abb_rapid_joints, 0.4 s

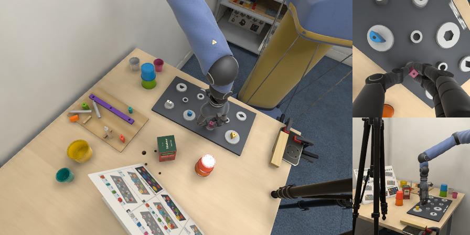R joints 78 75 -107 120 -65 -11 16, 502 -456 46, -4 9 -100, -43 90 10, 7, tips 0 -16 175, 15 13 178, -15 14 178. Torso joints 742. Base. Camera 930 -578 783, -49 -4 -87, -20 98 7
MoveAbsJ [78.1,74.6,-107.2,119.7,-64.5,-11.5,16.1], vmax, fine, tool0;
g_MoveTo 6.9;
Set_thumb [0.0,-15.8,175.2];
Set_index [15.2,12.9,177.8];
Set_middle [-15.2,14.3,177.5];
Set_torso [742.4];
Set_base [0.0,0.0,0.0];

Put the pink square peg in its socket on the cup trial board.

MoveAbsJ [78.2,74.6,-107.0,119.8,-64.7,-11.4,16.2], vmax, fine, tool0;
g_MoveTo 0.0;
Set_thumb [0.0,-13.8,174.3];
Set_index [15.2,10.9,176.9];
Set_middle [-15.2,12.3,176.5];
